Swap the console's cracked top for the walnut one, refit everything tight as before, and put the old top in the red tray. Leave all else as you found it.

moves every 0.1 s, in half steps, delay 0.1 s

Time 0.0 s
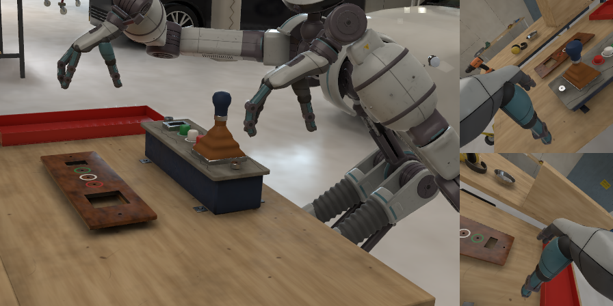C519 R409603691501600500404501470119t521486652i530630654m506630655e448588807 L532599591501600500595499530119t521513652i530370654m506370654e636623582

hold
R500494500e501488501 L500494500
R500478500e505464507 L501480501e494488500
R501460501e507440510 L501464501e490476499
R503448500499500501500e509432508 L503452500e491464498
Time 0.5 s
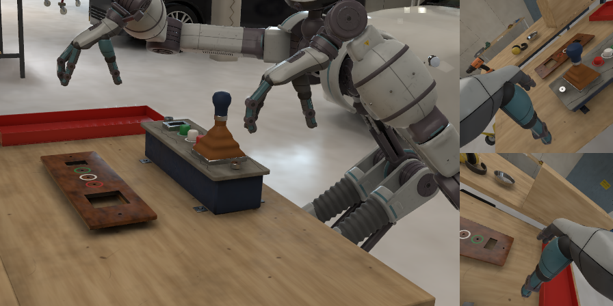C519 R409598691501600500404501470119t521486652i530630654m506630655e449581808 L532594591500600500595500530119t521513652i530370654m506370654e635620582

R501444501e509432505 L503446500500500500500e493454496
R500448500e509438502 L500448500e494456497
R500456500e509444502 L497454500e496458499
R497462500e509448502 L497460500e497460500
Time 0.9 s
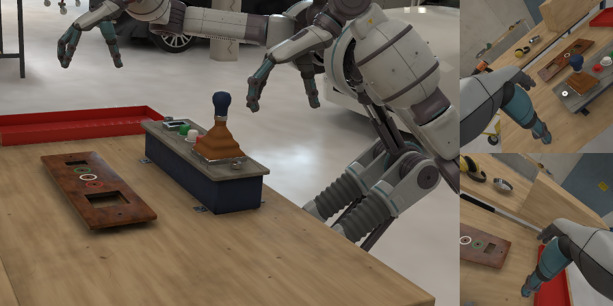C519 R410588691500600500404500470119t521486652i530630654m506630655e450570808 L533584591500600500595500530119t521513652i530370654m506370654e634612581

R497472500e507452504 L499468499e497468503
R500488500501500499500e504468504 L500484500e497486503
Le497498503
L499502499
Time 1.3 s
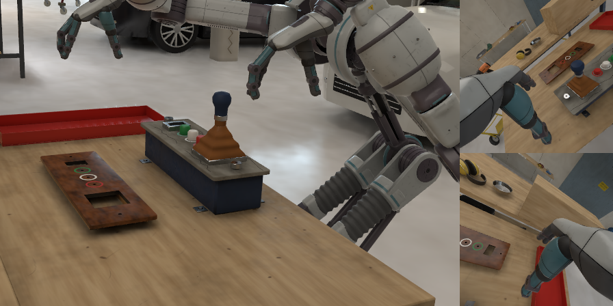C519 R410583691501600500404501470119t521486652i530630654m506630655e452559809 L533579591500600501595499530119t521513652i530370654m506370654e633606582

R499498499
hold
hold
B496503500
B487509500
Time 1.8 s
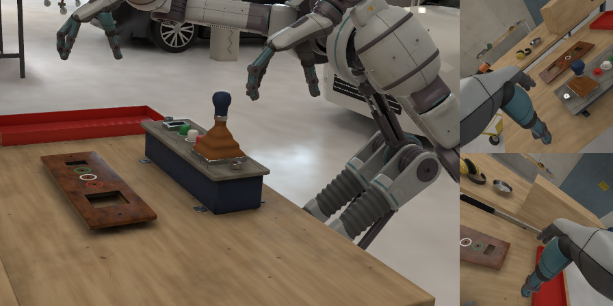C519 R409583691501600500404501470119t521486652i530630654m506630655e452559809 L532579591500600500595500530119t521513652i530370654m506370654e634606581

B474517500
B464524500
B459528500
B460528499
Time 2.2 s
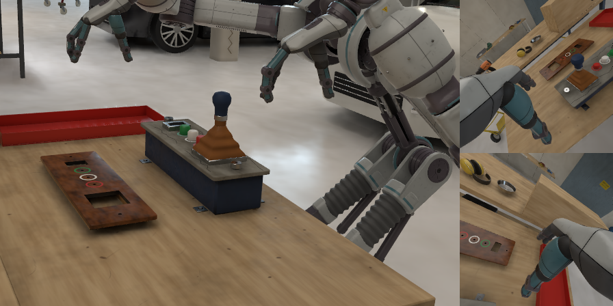C519 R423583687501600500404501470119t521486652i530630654m506630655e468559804 L546579587501600500595499530119t521513652i530370654m506370654e650606577

B466524499
B477517500
B489507500
hold
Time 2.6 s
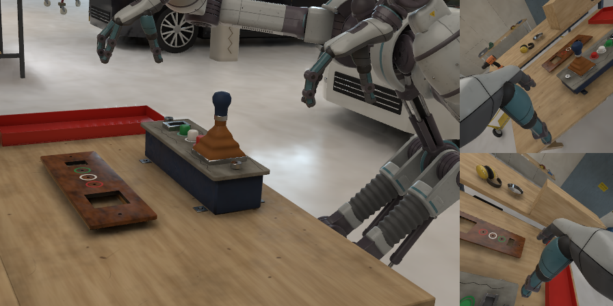C519 R440582681500600500404500471119t521486652i530630654m506630655e481559800 L563579581500600501596500530119t521514652i530370654m506370654e663606572

hold
hold
hold
hold
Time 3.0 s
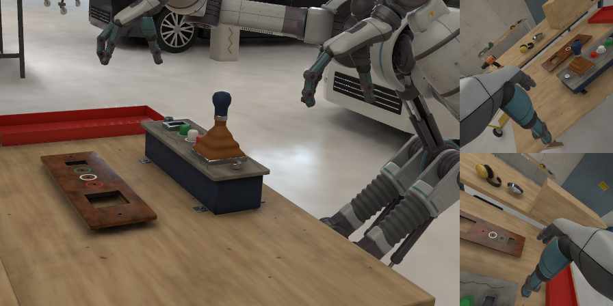C519 R438583683501600500404501471119t521486652i530630654m506630655e481559800 L560579583500600500596499529119t521514652i530370654m506370654e662606573

hold
hold
hold
hold
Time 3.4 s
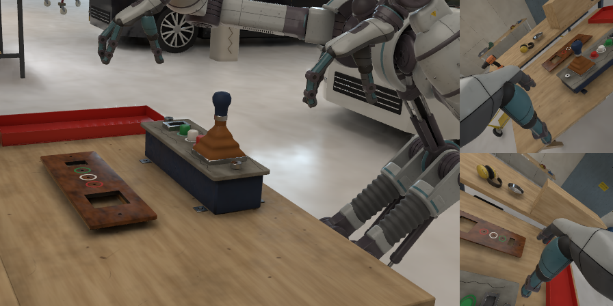C519 R438583682501600500404501471119t521486652i530630654m506630655e481559800 L561579582500600500596500530119t521514652i530370654m506370654e662606573

L483498512500532500500t500499500i500501500m500501500
L464496524500566500500t500496501i500504501m500504500
L450496533500584500500t500493501i500507501m500508500
L445498536500592500500t500491501i500509501m500510500
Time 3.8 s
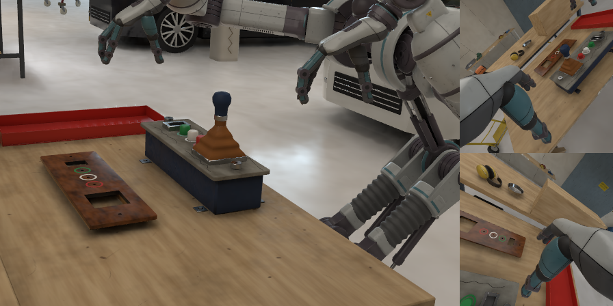C519 R439583682501600500404501471119t521486652i530630654m506630655e481559800 L556578586501600500600499498117t522511653i530374654m506373654e660600570

L448500536500590500500t500490500i500510500m500511500
L450498533501584501500t500490500i500510500m500510500
L457498529501574501500t500490500i500510500m500510500
L467500521503558500500t500489500i500510500m500510500
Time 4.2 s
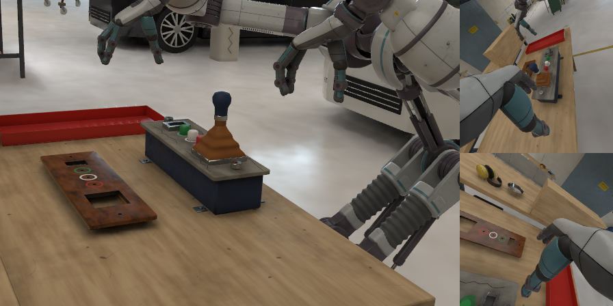C519 R438583682501600500404501471119t521486652i530630654m506630655e481559800 L545578593501600499578499437090t522498653i530387655m506386654e658575565

L471500520503550500500t500489500i500510500m500511500
L472500518501548501500t500487500m500504500
L470500521501552501500t500501500i500499500
L466502523501556501500t500501500i500501500m500502500
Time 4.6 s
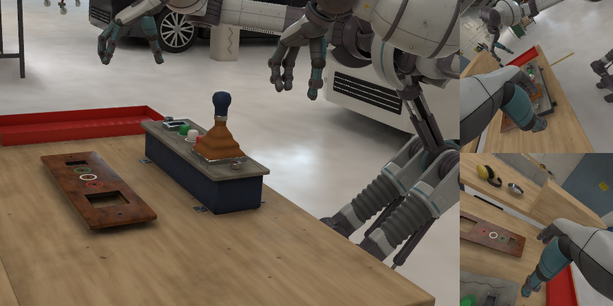C519 R439583682501600500404501471119t521486652i530630654m506630655e481559800 L539578598501600499548499412066t522484653i530398655m506396654e654542567

L461502524500560500500t500493500i500506500m500503500
L460502526500564500500t499500500i500500499m500501500
L457502529500570500500t500501500i500499500m500501500
L455502532500576500500i500498500
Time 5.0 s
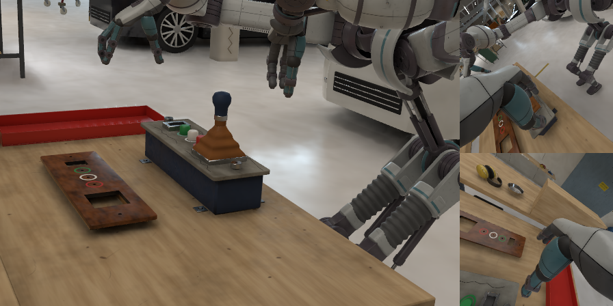C519 R438583682501600500404501471119t521486652i530630654m506630655e481559800 L531578603500600500502500400064t521483653i530399654m506398654e633521571

L450502536500584500500
L446504538499592499500
L444504540499596499500e362456549
L444504540499598499500e371464555
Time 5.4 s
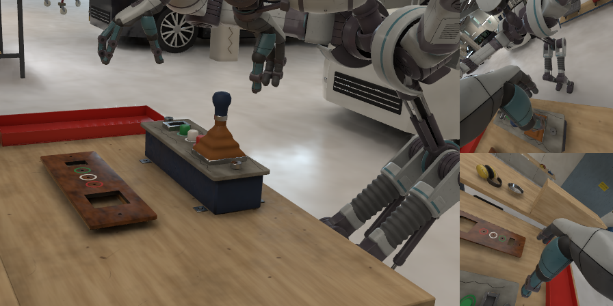C519 R438583682501600500404501471119t521486652i530630654m506630655e481559800 L520579611500600501440500420066t521485653i530398655m506399655e604511579

L445504539497598500500e383474556
L443506538497596500500e399484554
L446508538497596500500e413488550
L448512536497594500500e427494544
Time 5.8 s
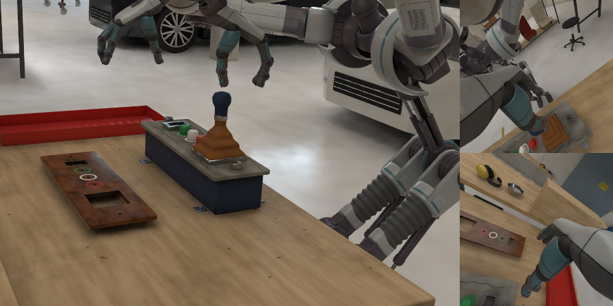C519 R438583682501600500404501471119t521486652i530630654m506630655e481559800 L507580620501600501402501481066t521485653i530398655m506399655e581507591

L459528527497578503500e447500530
L474544517497556503500
L487546505497530503500
L499540499
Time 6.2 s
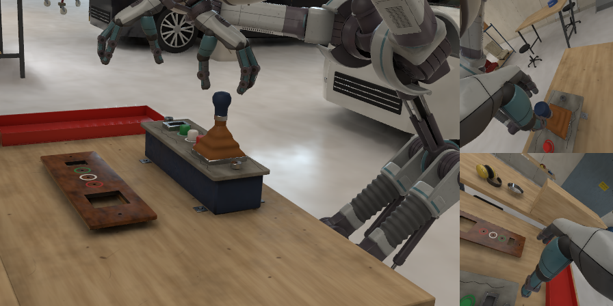C519 R438583682501600500404501471119t521486652i530630654m506630655e481559800 L499588626501600501406501533066t521485653i530399655m506399655e572509595

L500522497
hold
L500500500
hold
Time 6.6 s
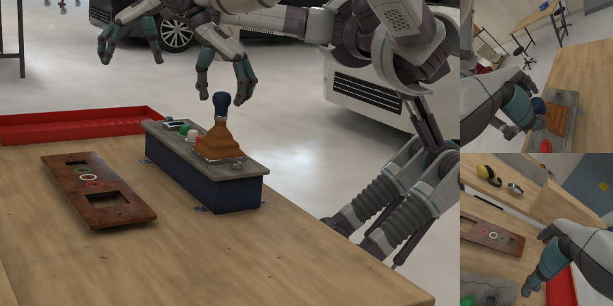C519 R438583682501600500404501471119t521486652i530630654m506630655e481559800 L499592625500600500406500534066t521485653i530399655m506399655e571510595

hold
hold
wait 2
L500498500500498500500t500498500i500501500m500501500
L500498500500494500500t500495500i500505500m500505500
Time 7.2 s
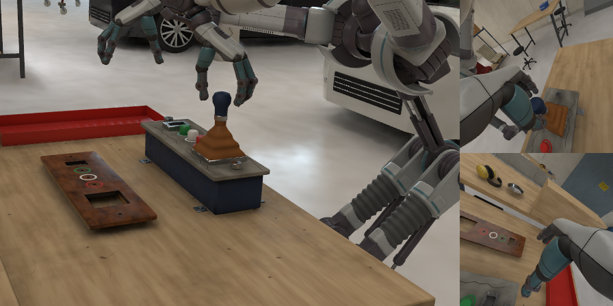C519 R438583682501600500404501471119t521486652i530630654m506630655e481559800 L499592625500600500406500534066t521485653i530399655m506399655e571510595

L500500500t500495500
Lt500495500i500505500m500505500
L500500500500498500500t500496500i500505500m500505500
L500500500t500496500i500505500m500505500
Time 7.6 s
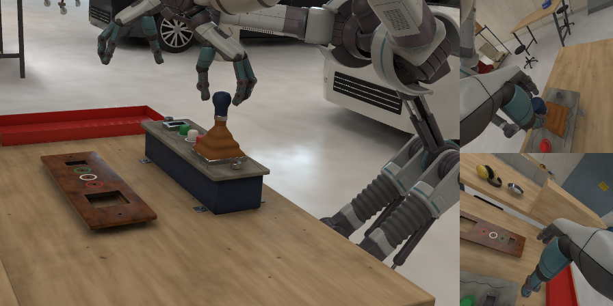C519 R438583682501600500404501471119t521486652i530630654m506630655e481559800 L499592625500600500405500531055t522480653i530404655m506405655e571510595

Lt500496500i500505500m500505500
Lt500496500i500506500m500505500
L500500500500498500500t500496500i500506500m500505500
Lt500496500i500506500m500505500
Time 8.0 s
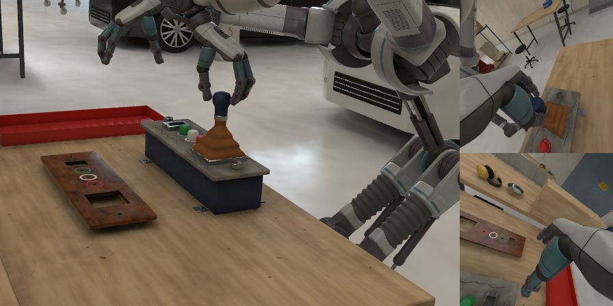C519 R438583682501600500404501471119t521486652i530630654m506630655e481559800 L499592625500600500405500530045t522476653i530410655m506411655e571510595

Lt500495500i500501500m500505500
L500500500500498500500t500499500i500502500m500501500
Lt501487497i500510497m500503498
Lt501477494i500516496m500507497
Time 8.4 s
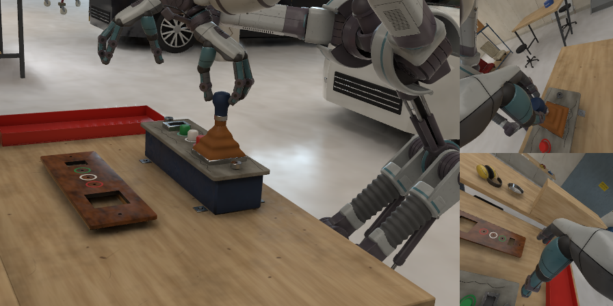C519 R438583682501600500404501471119t521486652i530630654m506630655e481559800 L499592625500600500404500529038t522473653i530414655m506414655e571510595

Lt502476494i500516496
L500500500500498500500t502475494i499517496m500509498
hold
L500500500500492500500t502474493i499518495
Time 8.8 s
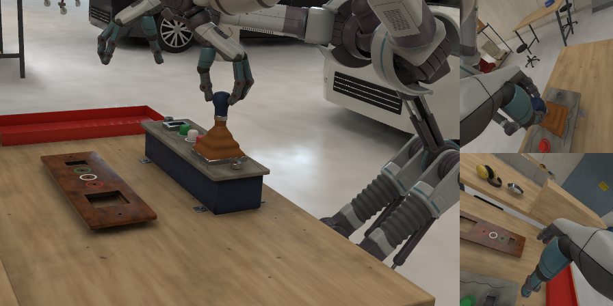C519 R438583682501600500404501471119t521486652i530630654m506630655e481559800 L499592625500600500404500528036t521471653i530415655m506415654e571510595

L500500500501454501500t503471492i499520494m501509497
L501500501501414501500t504467490i499522493m501511496e510526477
L504500501501396501500t507466490e524538462
L504500501503394500500t508466490m500512496
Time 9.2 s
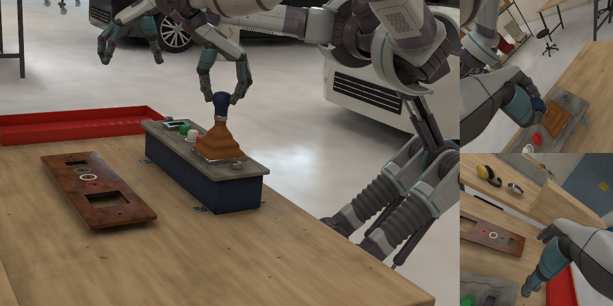C519 R438583682501600500404501471119t521486652i530630654m506630655e481559800 L500592625500600499403500476036t519471653i530416654m506415654e574514590

L503500503503394500500e555530453
L501500501501392501500e571536443
L503500500503392503500
L503500500503394503500
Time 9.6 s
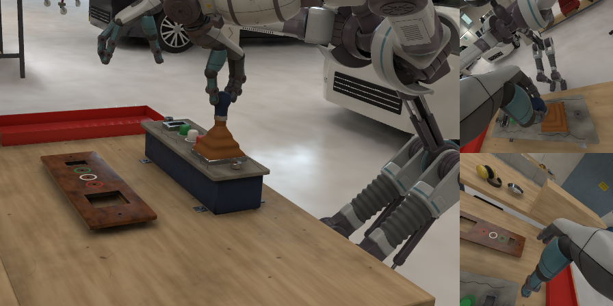C519 R438583682501600500404501471119t521486652i530630654m506630655e481559800 L500592626500600499450499414035t522471653i530415654m505416654e588520580

L501500501503394503500
L501500501503394503500
L503500500503396503500
L503500500502398504500e600484489
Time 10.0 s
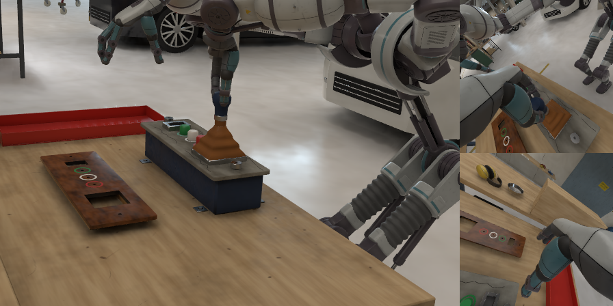C519 R438583682501600500404501471119t521486652i530630654m506630655e481559800 L500592626501600499526499403035t522471653i530415654m505416654e609520574

L501500501500406503500
L500500500500412503500
L500500500500420503500e551418539
L501500501500430503500
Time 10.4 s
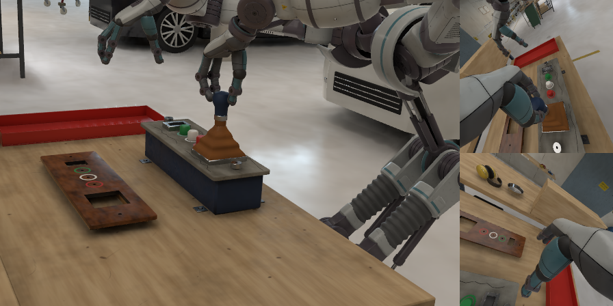C519 R438583682501600500404501471119t521486652i530630654m506630655e481559800 L500592626501600500576499435035t522471653i530415655m505416654e621513575

L500500500500436503500
L501500499499440501500e497378595
L501498499499448501500e487390597
L501498499499456501500e480404596
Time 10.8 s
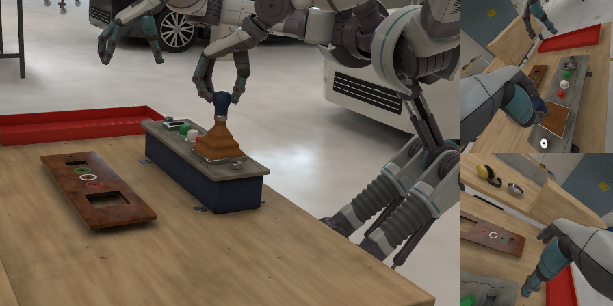C519 R438583682501600500404501471119t521486652i530630654m506630655e481559800 L499592627501600501598499481035t522471653i530415655m505416654e623484596

L501498499499460501500e474416596
L503500500497462500500e479442573
L503500500497462500500t502467490i500523493e487472537
L503500500499458501500e491488516
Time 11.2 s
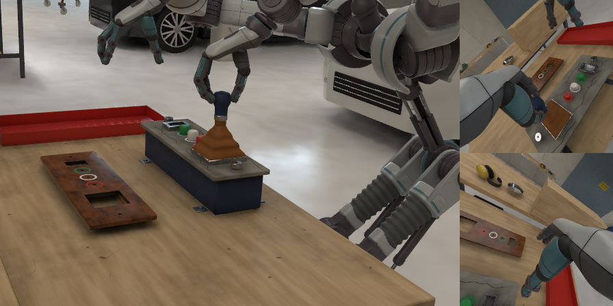C519 R438583682501600500404501471119t521486652i530630654m506630655e481559800 L499592627501600501599499511035t522471653i530415655m505415654e618472609

L501500499499450501500e488496508
L501500499497444500500e483506498
L500500500497442500500e477514487
L499500499500428500500e459526476
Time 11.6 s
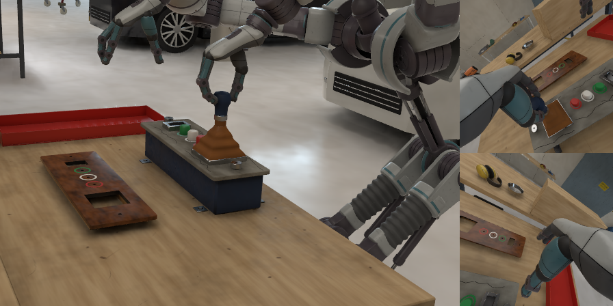C519 R438583682501600500404501471119t521486652i530630654m506630655e481559800 L499592627500600501590500544035t522470653i531415655m505415654e616472610

L499500499500410500500e435538470
L499500499499400499500e414550469
L499500499499396499500e401560469
L499500499499396499500e398574466
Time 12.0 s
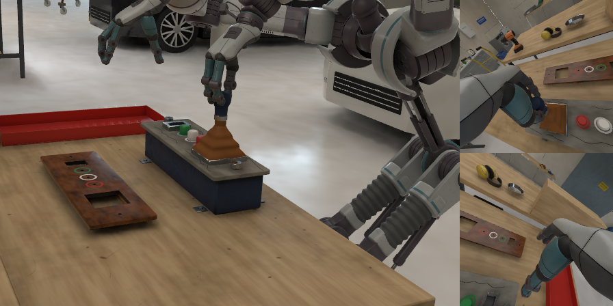C519 R438583682501600500404501471119t521486652i530630654m506630655e481559800 L499592626499600501533499595035t522471653i531415655m505415654e598484602

L499500499499396499500e398586466
L500500497500394497500e408566488
L500500497500396497500
L500500500500426497500e451508523
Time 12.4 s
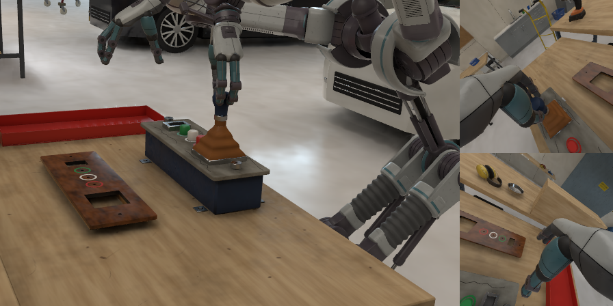C519 R438583682501600500404501471119t521486652i530630654m506630655e481559800 L499592626499600501456499590035t521471653i531416655m505416654e580496600

hold
L501500499500494497500
hold
Lt504470491i498520494m501510496
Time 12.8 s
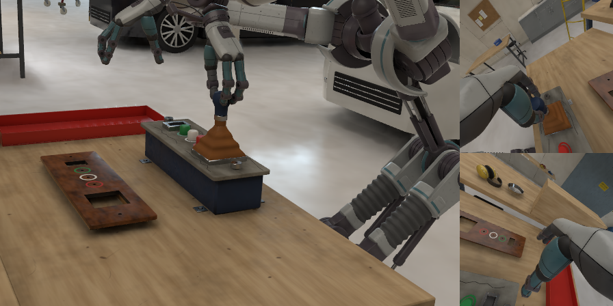C519 R439583682501600500404501471119t521486652i530630654m506630655e481559800 L499592626500600500444500583035t521471653i531415655m505415654e577497601

L500500500500502500500t502486497i499509498m501505499
L500500500500506500500t500501500i501500500m500501500
Li501500500m500499500
L500500500500504500500t499500500i500499500
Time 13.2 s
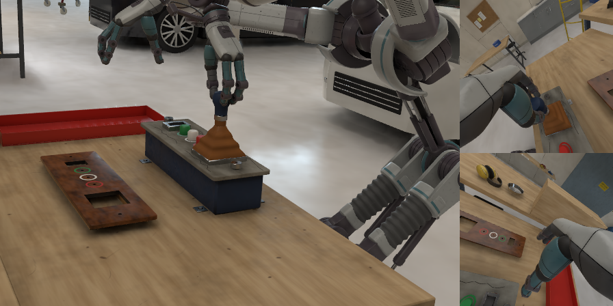C519 R439583682501600500404501471119t521486652i530630654m506630655e481559800 L499592625500600500446500584038t522473653i531414655m505415655e577497601

Lt499500500m500499500
L500500500500502500500t499501500i500499500m500498500
L500500500500534500500t500505500i500495500m500494500
L499500501500576500500t500507499i499491499m500492499
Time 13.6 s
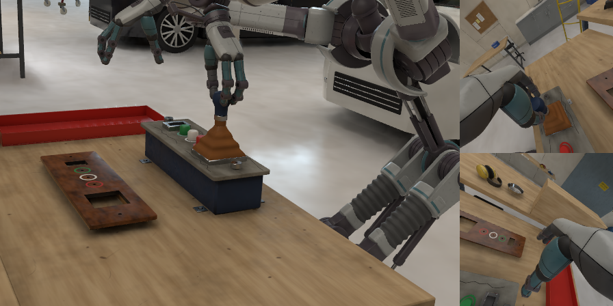C519 R438583682501600500404501471119t521486652i530630654m506630655e481559800 L499592626500600500456500590043t521475653i531411655m505411655e579496600

L501498501500600500500t500504500i499494500m500494500e570512450
L503498503500608500500
L503500503501610501500t500499500
L503500503501610501500e607558422
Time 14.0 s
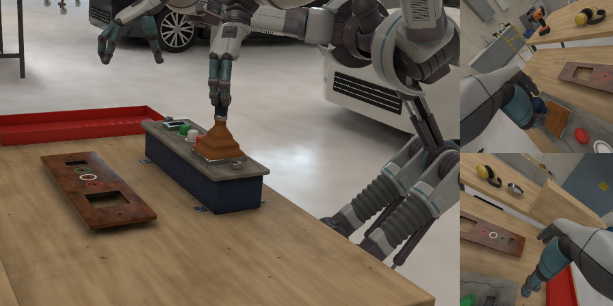C519 R439583682501600500404501471119t521486652i530630654m506630655e481559800 L499592626501600500532499595053t521479653i530405655m505405655e596501588

L501500501500604503500
L503500500500598503500
L504500501501592501500e594566448
L503500500501586501500
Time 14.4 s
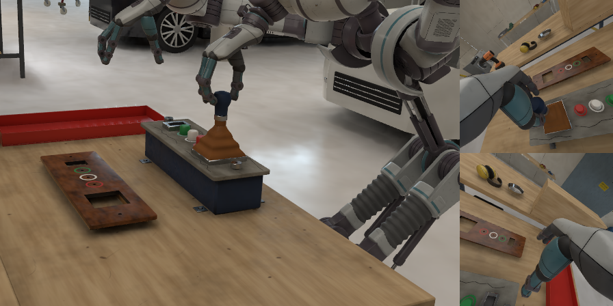C519 R439583682501600500404501471119t521486652i530630654m506630655e481559800 L499592627501600499588499548053t521478653i530405655m505405655e616514575

L503500500503580503500
L501500499503574503500
L500500497503570500500
L500500497503568500500
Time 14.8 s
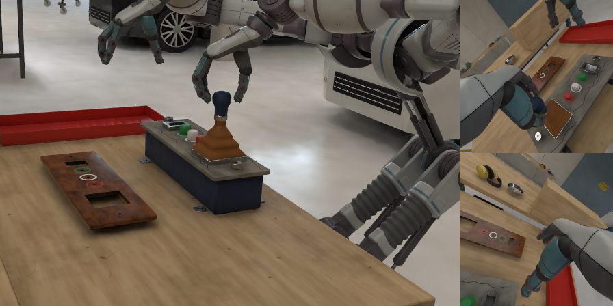C519 R439583682501600500404501471119t521486652i530630654m506630655e481559800 L500592627501600499600499493053t521478653i530405655m505405655e626525569

L500500500501568501500e505542486
L501500499501568501500
L500500497501568499500
L500500497501570499500
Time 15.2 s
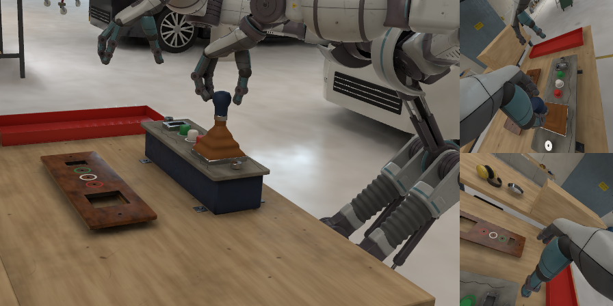C519 R439583682501600500404501471119t521486652i530630654m506630655e481559800 L500591626500600499584500445053t521478653i530405655m505405655e625532567

L500500500501572499500
L500500500501576499500
L499500499501582499500
L499502499500592497500
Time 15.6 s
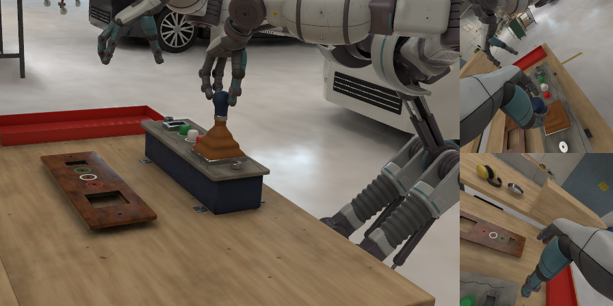C519 R439583682501600500404501471119t521486652i530630654m506630655e481559800 L500591626499600500540500409053t521478653i530405655m505405655e614534568

L499502499500602497500e399498521
L497500500500606497500
L496500499500608497500
L497500500497610497500
